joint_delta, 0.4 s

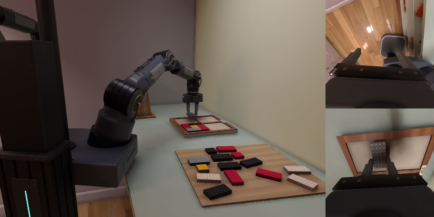R joints 12 65 -33 38 12 72 -49, 625 -446 66, -1 0 -100, 37 -93 0, 38. L joints 1 -5 3 106 -20 80 6, 341 286 313, 0 0 -100, 0 -100 0, 110. Torso joints 522. Base. Camera -722 -454 436, 96 13 -25, 14 -99 -1

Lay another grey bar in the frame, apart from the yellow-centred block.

R502503501501501492501494 B500500500
